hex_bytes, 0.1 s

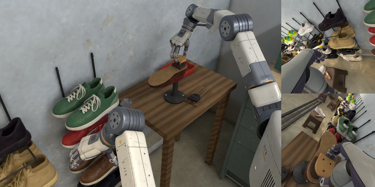R 194 668 1138, 1 100 0, -75 1 -67, 53, tips 15 13 124, 24 81 125, 6 81 125, -10 42 56, -22 41 51. L -141 650 489, 0 100 0, 99 0 -12, 96, tips 15 12 123, 21 -106 124, 4 -106 125, -13 -107 122, -28 -104 102. Base. Camera 917, -1 62 78, 100 1 0

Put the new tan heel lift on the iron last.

8028038038008008009A1800800800800800800800800800800800800800800800800800800800800800000800800800800800800800800800800800800800800800800800800
